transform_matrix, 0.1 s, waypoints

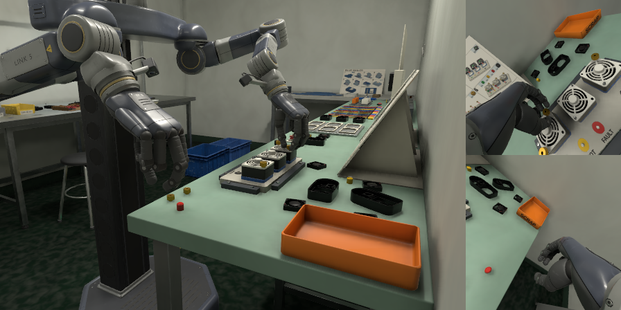R 449 -416 99, 0 0 -100, 100 -1 0, 23, tips 15 28 125, 23 66 126, 6 66 125, -10 40 66, -21 39 59. L 512 34 70, 0 0 -100, -95 30 0, 17, tips 15 -31 124, 24 -62 125, 6 -63 125, -10 -40 66, -21 -39 60. Base. Camera 775 -791 267, -45 85 -26, 88 47 0
right matrix: 0.007 1.000 -0.002 0.449 1.000 -0.007 0.003 -0.416 0.003 -0.002 -1.000 0.099; gripper: 0.023; thumb: 0.015 0.028 0.125; index: 0.023 0.066 0.126; middle: 0.006 0.066 0.125; ring: -0.010 0.040 0.066; little: -0.021 0.039 0.059
left matrix: -0.299 -0.954 0.001 0.512 -0.954 0.299 0.001 0.034 -0.002 -0.001 -1.000 0.070; gripper: 0.017; thumb: 0.015 -0.031 0.124; index: 0.024 -0.062 0.125; middle: 0.006 -0.063 0.125; ring: -0.010 -0.040 0.066; little: -0.021 -0.039 0.060
base: 0.000 0.000 0.000

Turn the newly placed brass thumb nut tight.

right matrix: 0.007 1.000 -0.002 0.449 1.000 -0.007 0.004 -0.416 0.004 -0.002 -1.000 0.099; gripper: 0.022; thumb: 0.014 0.028 0.124; middle: 0.006 0.065 0.125
left matrix: 0.331 -0.943 -0.001 0.511 -0.943 -0.331 0.001 0.033 -0.001 0.001 -1.000 0.071; gripper: 0.016; middle: 0.007 -0.062 0.125
